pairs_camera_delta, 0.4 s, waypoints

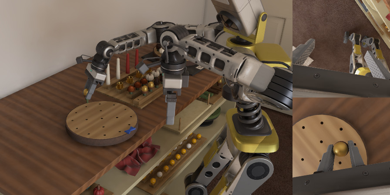R -251 -14 1646, -40 88 27, -43 -44 78, 30. L 65 32 1093, -4 87 49, 2 -49 87, 110. Base. Camera 914, 3 -87 -49

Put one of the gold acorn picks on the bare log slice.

R: position x=-46 y=+9 z=-23 rotation rx=+0.3 ry=-0.7 rz=+0.1 grip=-10 | L: position x=+0 y=+0 z=+0 rotation rx=+0.1 ry=+0.0 rz=+0.0 | base forward=+0 left=+0 turn_left=+0.0
